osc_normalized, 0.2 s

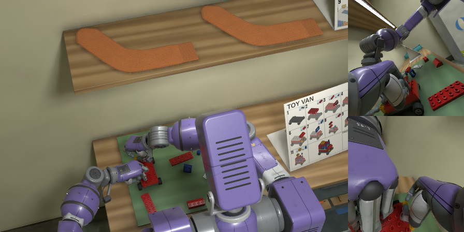R 547 203 839, -2 0 -100, 68 73 -1, 4, tips 18 33 107, 18 58 108, 7 45 63, -10 42 56. L 441 195 855, 8 -46 -88, -16 87 -47, 0, tips 21 -44 80, 18 -47 124, 6 -44 74, -10 -40 66. Base. Camera -371 313 2361, 57 -16 -81, -28 -96 0

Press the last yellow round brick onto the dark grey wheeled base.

[0.000, -0.001, -0.004, 0.000, 0.000, 0.000, 1.00, 0.000, 0.000, 0.000, 0.000, 0.000, 0.000, 0.000, 0.000, 0.000, 0.000, 0.000, 0.000, 0.000, 0.000, 0.000, 0.000, 0.000, 0.000, 1.00, 0.000, 0.000, 0.000, 0.000, 0.000, 0.000, 0.000, 0.000, 0.000, 0.000, 0.000, 0.000, 0.000, 0.000, 0.000]
